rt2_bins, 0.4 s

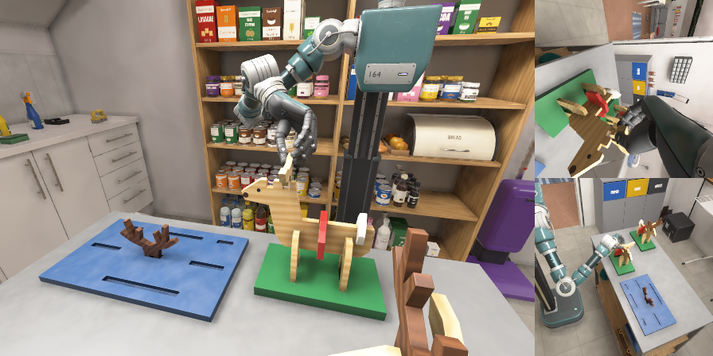R 515 -191 263, 74 1 -67, -12 99 -11, 7, tips 16 35 124, 21 58 126, 4 56 126, -13 51 122, -27 53 109. Base. Camera 959 -106 425, -87 -27 -41, -29 96 0

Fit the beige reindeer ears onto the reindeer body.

0 128 128 113 128 128 128 255 128 128 128 128 128 128 128 128 128 128 128 128 128 128 128 128 128 128
